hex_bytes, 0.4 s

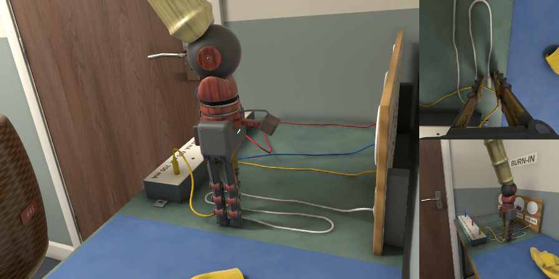R -8 388 597, -1 100 0, -37 0 -93, 24. Base. Camera 411, -5 39 92, 99 12 0

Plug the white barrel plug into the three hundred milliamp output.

7FD8028187FE7F97FFFF5800800800
